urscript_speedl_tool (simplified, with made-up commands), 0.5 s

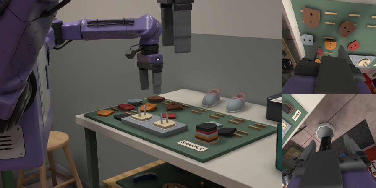R 61 96 769, 0 100 0, 15 0 -99, 94. L 20 330 1401, 0 100 -1, 53 -1 -85, 67. Camera 1274, -1 24 97, 100 4 0

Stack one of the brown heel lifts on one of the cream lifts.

right: speedl(in_tool([0.000, 0.000, 0.000, 0.00, 0.00, 0.00]), a=5)
right: rq_move(0)
left: speedl(in_tool([0.101, -0.110, 0.035, 0.00, 0.01, 0.09]), a=5)
left: rq_move(72)
